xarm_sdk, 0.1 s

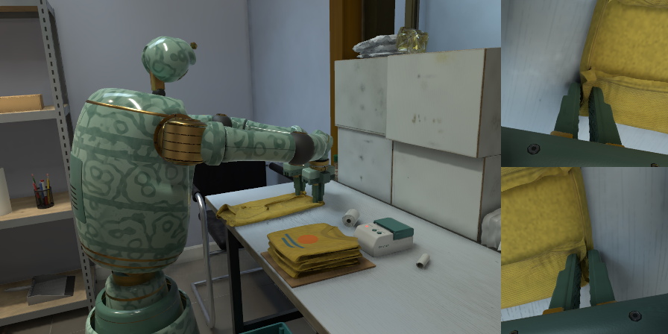R 645 -63 766, 1 9 -100, 100 -1 1, 10. L 651 50 766, 0 -7 -100, -100 1 0, 11. Base. Camera -205 -1142 1228, 46 85 -24, 87 -49 -6
right.set_servo_cartesian([645.1, -62.7, 766.5, 179.3, -4.9, 89.6])
right.set_gripper_position(81)
left.set_servo_cartesian([651.1, 50.3, 766.4, 179.9, -3.8, -90.5])
left.set_gripper_position(86)
base.move(0.0, 0.0, 0.0)

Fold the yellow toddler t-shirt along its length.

right.set_servo_cartesian([641.7, -61.7, 763.8, 179.4, -4.8, 89.6])
right.set_gripper_position(50)
left.set_servo_cartesian([648.6, 50.3, 762.7, 179.8, -3.8, -90.5])
left.set_gripper_position(48)
base.move(0.0, -0.1, 0.0)
